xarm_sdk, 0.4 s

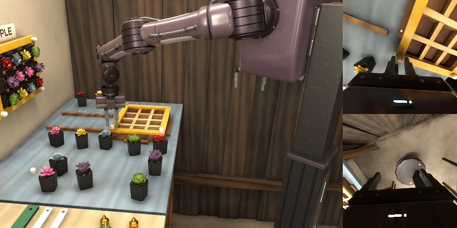R 277 -304 972, 0 0 -100, -93 -36 0, 110. L 598 243 874, 0 0 -100, -65 -76 0, 24. Base. Camera -311 974 1411, 58 -71 -40, -77 -64 2
right.set_servo_cartesian([276.5, -303.8, 972.4, -180.0, -0.3, -68.7])
right.set_gripper_position(850)
left.set_servo_cartesian([597.7, 243.0, 874.2, 179.9, 0.0, -40.5])
left.set_gripper_position(189)
base.move(0.0, 0.0, 0.0)

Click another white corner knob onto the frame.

right.set_servo_cartesian([276.8, -303.7, 972.3, -180.0, -0.3, -68.7])
left.set_servo_cartesian([597.0, 243.1, 883.0, 179.9, 0.1, -40.5])
base.move(0.1, 0.1, 0.0)
